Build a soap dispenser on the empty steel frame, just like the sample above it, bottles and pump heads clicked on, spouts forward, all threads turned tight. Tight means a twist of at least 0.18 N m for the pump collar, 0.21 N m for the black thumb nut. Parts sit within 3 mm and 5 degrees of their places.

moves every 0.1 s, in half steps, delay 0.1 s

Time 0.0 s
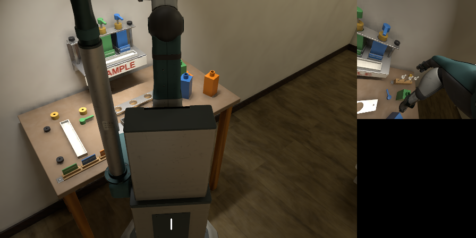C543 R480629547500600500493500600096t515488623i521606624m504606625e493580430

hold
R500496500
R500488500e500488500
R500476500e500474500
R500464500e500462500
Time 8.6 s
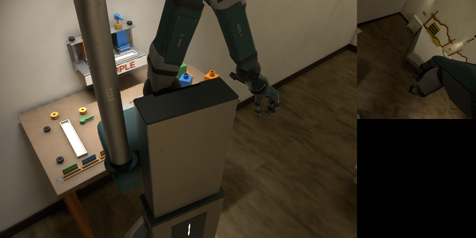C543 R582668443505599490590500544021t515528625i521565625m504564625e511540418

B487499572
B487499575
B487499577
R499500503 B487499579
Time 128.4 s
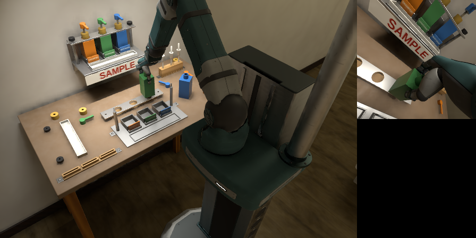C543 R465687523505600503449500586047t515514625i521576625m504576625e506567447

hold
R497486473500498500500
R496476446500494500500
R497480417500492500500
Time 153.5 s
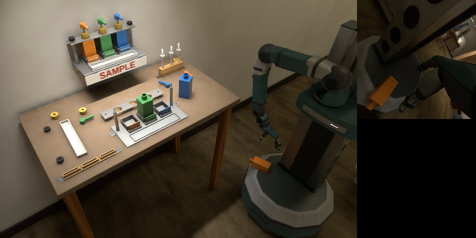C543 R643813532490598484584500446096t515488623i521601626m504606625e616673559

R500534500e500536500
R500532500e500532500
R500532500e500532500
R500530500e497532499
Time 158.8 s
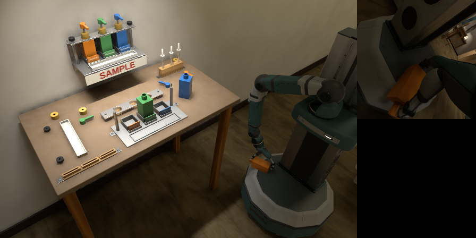C543 R643855532488599488584504446096t515480619i521613620m504614621e619714555

Ri500496503m500495503
Rt500504502i500495503m500495503
Rt500505503i500497501m500495502
Rt500501501m500495501
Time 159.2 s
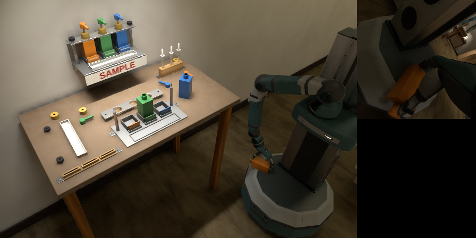C543 R643855532488599488584504445096t515482620i521611622m504608624e619714555

Rt500500499m500499500
Rt500512503i500491503m500498500
Rt500513504
hold
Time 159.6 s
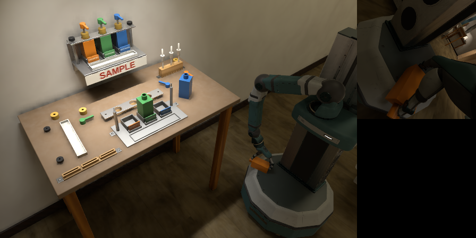C543 R643855532488599488584503445096t515482620i521609623m504605625e619714555

Ri500494502
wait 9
R500496500
R500490500
R500486500
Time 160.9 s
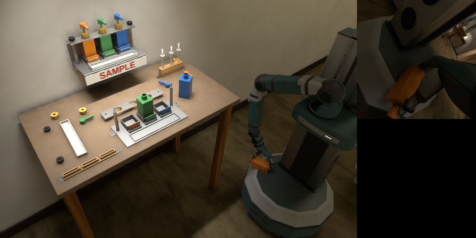C543 R643855532488599488584503445096t515483621i521609623m504605625e619713555

R498484501t501511504m500498501
R500486500t501512504m500497501
R502488499t501514504
R500492500
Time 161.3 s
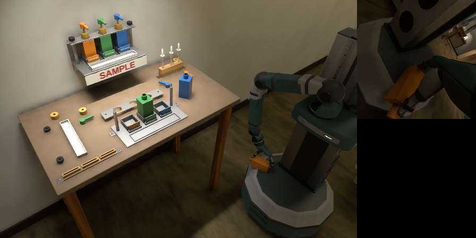C543 R643852532488599488584504446096t515482621i521607624m504605626e618710556

Rt501515504i500495502
R500498500t501516504i500494502m500497500
Rt501517504i500493502m500496500
Rt500517504i500491503m500494501
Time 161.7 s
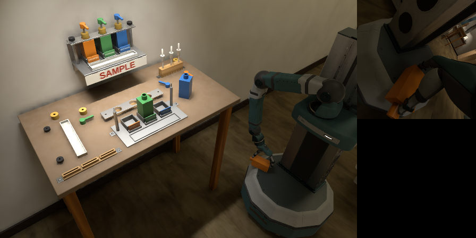C543 R643850532488599488584504446096t516484622i521608623m504606625e618709556

Ri499489504m500492501
hold
Rt499518504i500487504m500491501
hold
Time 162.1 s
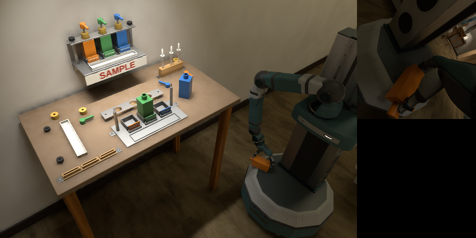C543 R643850532488599488584504445096t516485622i521609623m504606625e618709556

Rt499522504i500487504
R500498500t500524505
R500496500
R500494500t500526505i499486504m500492501
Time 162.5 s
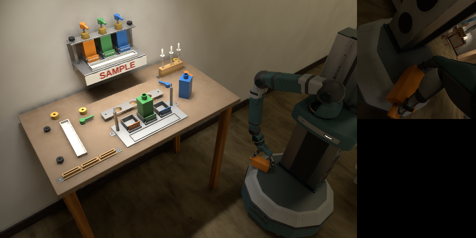C543 R643850532488599488584504445096t515484622i522607623m504605625e618709556

R500492500
R500492500t500529505i499485504m500491501
R500494500
R500494500t501531505i499484504m500490501
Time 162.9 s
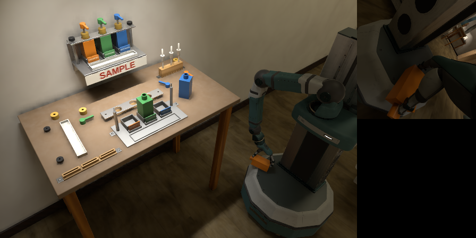C543 R643849532488599488584504445096t515484621i521607624m504605625e618707556

R500492500
hold
R500496500
hold
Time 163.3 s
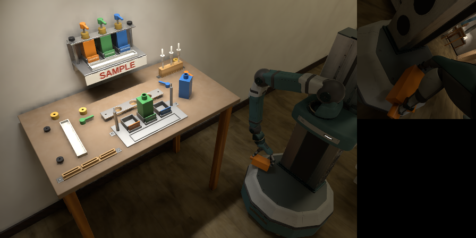C543 R643848532488599488584504445096t515484622i521607624m504605625e618706557

hold
hold
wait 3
R497502492500496500500
R496504486500492500500
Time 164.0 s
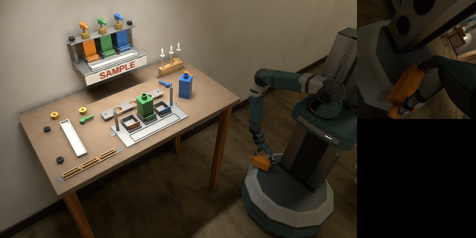C543 R643847532488598488584504446096t515484622i521607624m504605625e617706557

R495506484500492500500
R496506486500492500500
R496506486500492500500
R498506485500492500500
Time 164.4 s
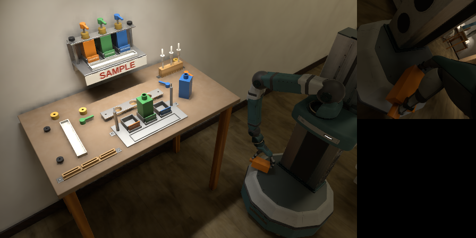C543 R642849528489599487587503451096t515484622i521607624m504605625e614707553

R498506485500492500500
R498508485500492500500
R499512487500492500500
R500514488498492501500
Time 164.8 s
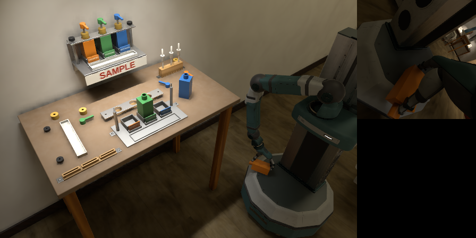C543 R641851525490599487590503457096t515484622i521607624m504605625e611709548

R500514493t500531505i500485504
R501514497
hold
R500502500
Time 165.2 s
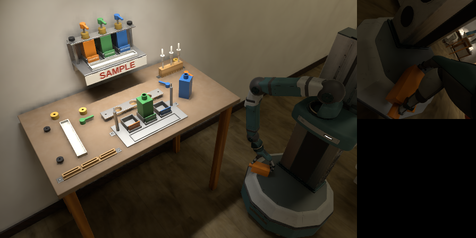C543 R641854524490598486591503459096t515484622i521607624m504605625e610713546

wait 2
Rt500523505i500489503m500492501
Rt500508502i500497501m500497500
Rt500499500i500501500m500501500
Rt500497499i500504498m500503499
R500502500t500496498i500506497m500505497
Rt501491494i500515491m500513492
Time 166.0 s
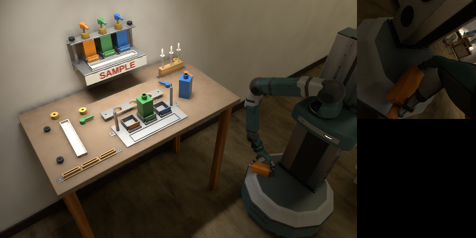C543 R641854524490599486591503459096t514481620i521608623m504607625e610713546

Rt499493495i501516489m500510494
Rt500498498i501512492
Ri500500498
Rt501502500i500495502
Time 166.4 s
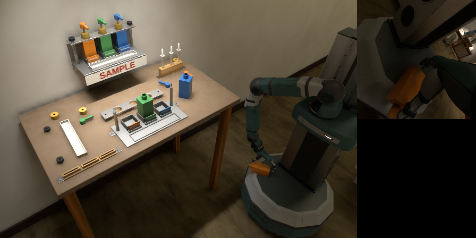C543 R641854524490598486591503459096t514475616i521622615m504617618e611713546

Rt501501500
R499498498
R499496498i500499501
R500496500500500500500
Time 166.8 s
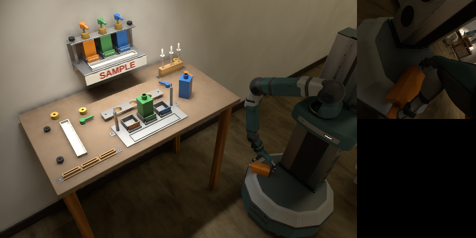C543 R641854524490599486591503459096t515476616i521617617m504617618e610713546

R500496500
R500496500
hold
hold
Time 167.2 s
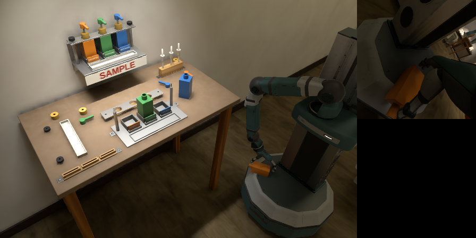C543 R641853524490599486591503459096t516477617i521617618m504617618e610712546

hold
R500480500
R497462499499500498500
R493464500493496493500
R490476499489494486500
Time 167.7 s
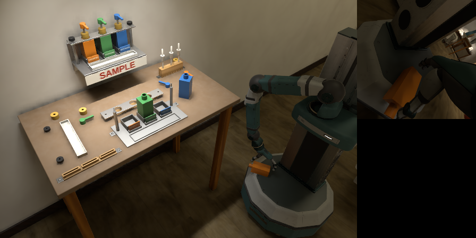C543 R641849524490599486591503459096t516477617i521617618m504617618e609708546

R487486499486492483500
R486492497485492484500
R487494499485492484500
R487492499485492484500
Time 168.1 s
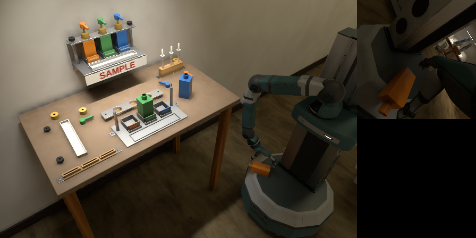C543 R639845523503597476593489465096t516477617i521617618m504617618e607708544

R488492496486492483500
R486494497486492483500
R489496498488494484500
R490496499489494486500
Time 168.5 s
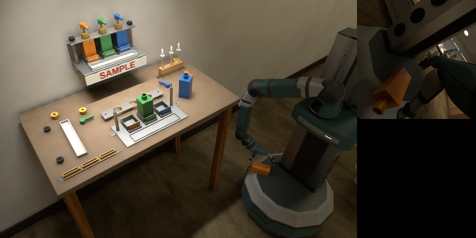C543 R636843522517593466592473472096t516477617i521617618m504617618e606713540

R493498497491496489500
R496498498494498494500
hold
R498500501500500500500
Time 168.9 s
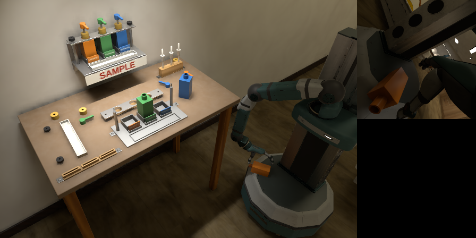C543 R635842521525589461591464477096t516477617i521617618m504617618e607717537

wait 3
Rt500501501i500499501m500499501
Rt500504503i500495503m500497502
Rt502508505i500491506m500493505
Rt501510505i500491505m500491505
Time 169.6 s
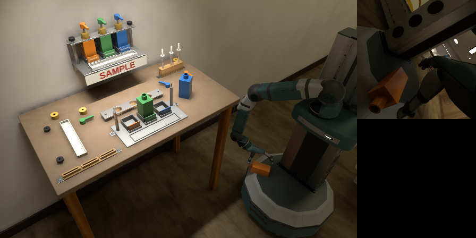C543 R635842521525589461591464477096t515478618i521614620m504616620e607717537

Rt499508504m500492505
Ri500496502
Rt499502501m500498501
hold
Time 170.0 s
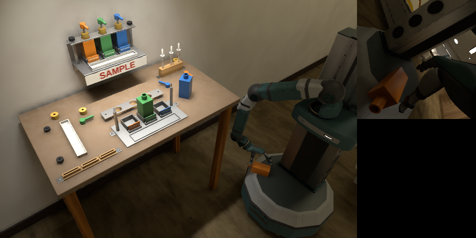C543 R635842521525589461591464477096t515487623i521605625m504607625e607717537

R500502500
R500518500
R500534500
R502542499
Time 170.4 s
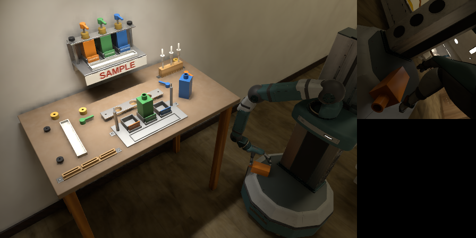C543 R635845521525589461591464477096t515488623i521606624m504607625e608719537

R502542499
R504530507500504500500
R506514513500508500500
R506506517500510500500
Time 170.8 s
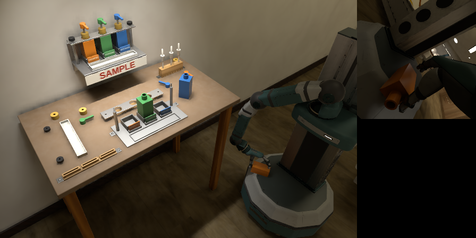C543 R636852522525588460590464476096t515488623i521606624m504607625e612728535

R506502517500510500500
R508500516500510500500
R508500516501510502500t501500500
R508500516501512502500
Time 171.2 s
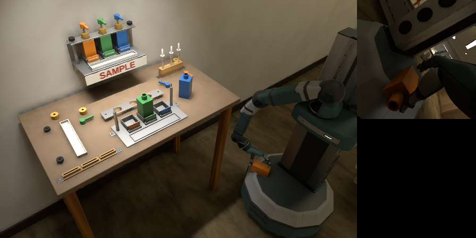C543 R637853526521588458588464469096t514488623i521606624m504607625e616730540

R510500515500512500500
R510500515499510498500
R510500515500510500500
R511500514502510499500
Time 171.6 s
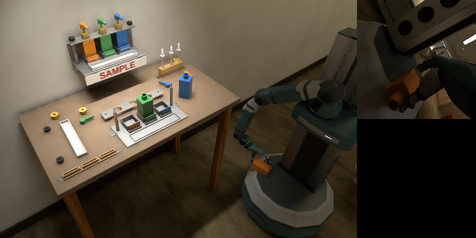C543 R639853529518588456585464462096t515488623i521606624m504607625e620730544

R513500513502510499500
R513500513500510500500
R514500510500510500500
R514500510500510500500
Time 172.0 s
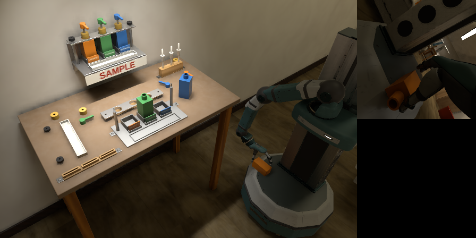C543 R642853532514588455582464455096t515488623i521606624m504607625e624730549

R514500510500510500500
R513500509500508500500
R509500506502506499500
R505500504502504499500
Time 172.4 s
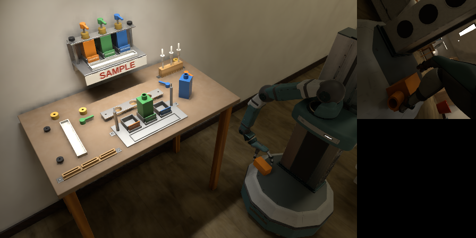C543 R644853534511588454578464449096t515487623i521606624m504607625e628730552

hold
hold
hold
hold
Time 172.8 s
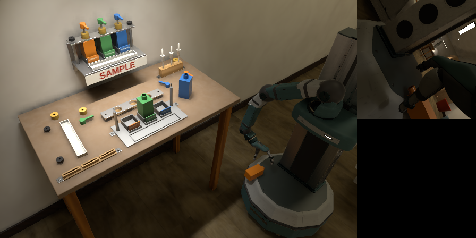C543 R645853534511589455578464448096t515487623i521606624m504607625e628729553

hold
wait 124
R498472504t500505501i500497501m500497500
R494446509499500503500t500508501i500492501m500495500
R489436509500496512500i500493501m500495500
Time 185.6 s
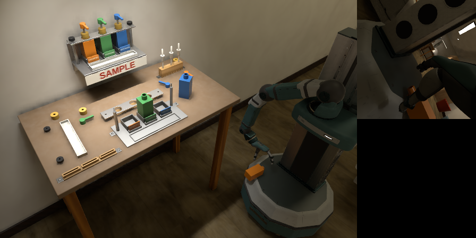C543 R645850535511589455578464448096t515489623i521605624m504606625e628727554

R488440508501490521500m500495500
R490456504501486528500m500496500
R493474500503484531500
R493484500504484533500
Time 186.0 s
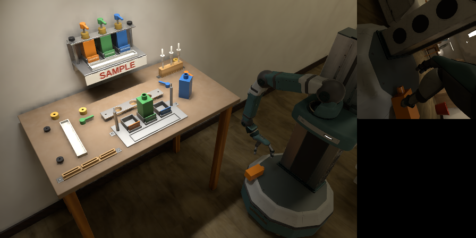C543 R642839536500590456585477453088t515496624i521598625m504600625e623709560

R493486500505482530500
R493486500505480530500
R491486501506480532500
R491486501507478529500
